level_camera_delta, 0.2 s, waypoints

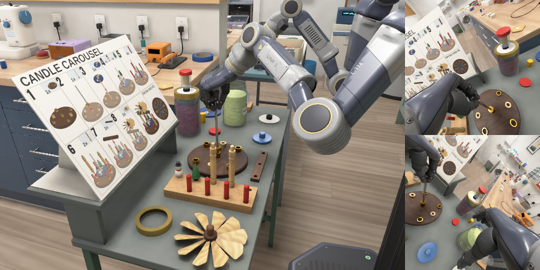R 157 342 1091, 0 100 0, -99 0 15, 96, tips 15 -12 123, 21 106 124, 4 106 125, -13 107 122, -28 104 102. L 31 381 897, 3 99 13, 98 0 -20, 0, tips 15 -38 125, 24 -49 125, 6 -53 126, -10 -40 62, -21 -40 56. Base. Camera 1380, -1 47 88, 100 2 0

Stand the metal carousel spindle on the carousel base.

R500500500 L504505504t500496499i499501500m500503499r500500500l501500500 B500500500
